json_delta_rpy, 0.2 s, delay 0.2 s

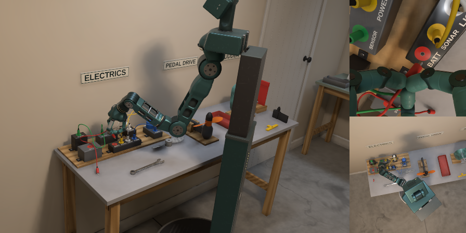R 518 117 908, 22 12 -97, -83 54 -12, 1, tips 0 -10 137, 5 3 135, -9 5 137. Base. Camera -291 1584 1773, 28 -87 -41, -93 -35 9

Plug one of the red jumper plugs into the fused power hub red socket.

{"arm": {"position": {"x": 0.6, "y": 1.0, "z": -10.2}, "rotation": {"roll": 0.0, "pitch": -0.4, "yaw": 0.0}, "grip": 0.00, "index": {"index_x": -1.0, "index_y": -0.5, "index_z": -0.5}}}
